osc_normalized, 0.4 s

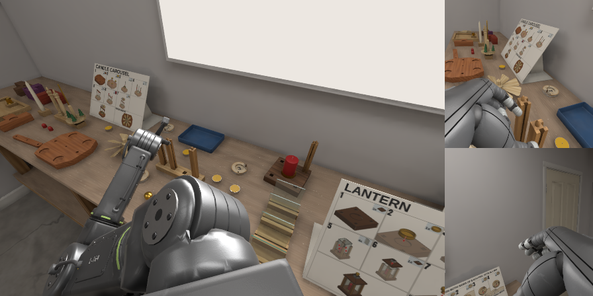R 507 -216 675, 37 69 -62, 92 -19 33, 81, tips 13 -10 103, 18 89 104, 3 89 105, -11 90 102, -24 88 86. L -1 698 198, 50 51 -70, 71 -71 -1, 24, tips 13 -14 104, 13 -65 105, 6 -36 62, -8 -34 55, -18 -33 50. Base. Head 76 40. Camera 70 82 650, 18 75 -64, 97 -23 0

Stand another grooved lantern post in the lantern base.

[0.002, 0.002, 0.000, 0.000, 0.000, 0.000, -1.00, 0.000, 0.000, 0.000, 0.000, 0.000, 0.000, 0.000, 0.000, 0.000, 0.000, 0.000, 0.000, 0.000, 0.000, 0.000, -0.006, 0.033, -0.087, 0.004, 0.004, 0.032, 0.42, 0.000, 0.000, 0.000, 0.000, 0.000, 0.000, 0.000, 0.000, 0.000, 0.000, 0.000, 0.000, 0.000, 0.000, 0.000, 0.000, 0.000, 0.000, 0.000, 0.000]
